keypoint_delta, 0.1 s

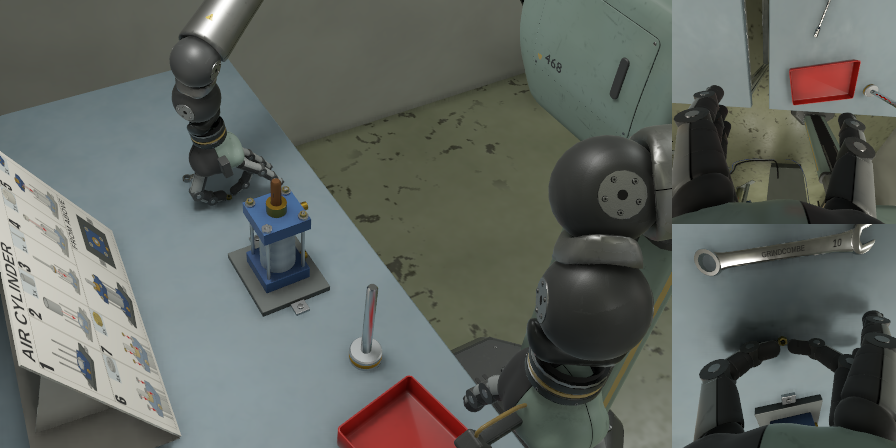R -157 989 1018, 15 99 8, 86 -17 48, 7, tips 0 -13 129, 23 89 139, 0 12 131, -23 90 139. L 193 656 337, 0 100 0, -47 0 88, 126, tips 0 76 145, 23 -74 147, 0 -74 147, -23 -74 147. Base. Camera 996, 3 72 69, 100 -4 0

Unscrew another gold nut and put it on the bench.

R504481496496501498504500502t500500500i500510492m500500500r500511492 L500500500500500500500500500 B500500500
